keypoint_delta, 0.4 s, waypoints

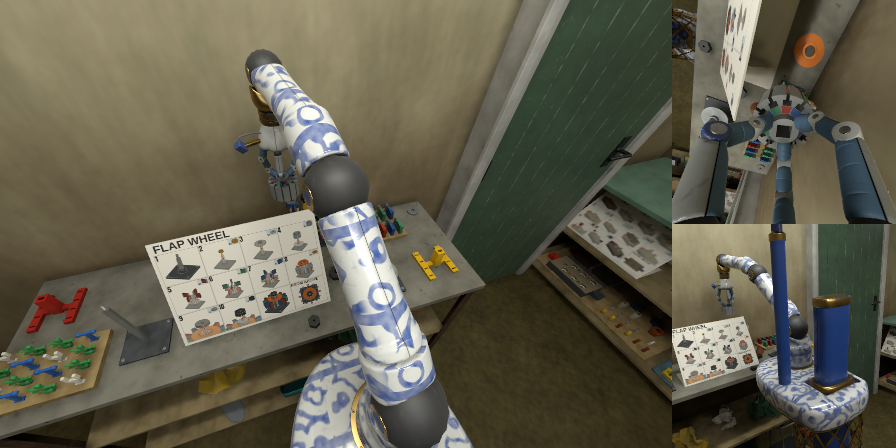R -145 407 584, -1 100 1, -17 -1 99, 27, tips 0 -22 145, 19 11 145, -18 11 144. Base. Camera 748, 0 72 70, 100 0 0

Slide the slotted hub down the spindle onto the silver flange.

R500499500498499514503499485t500524487i469483478m530483479 B495395501
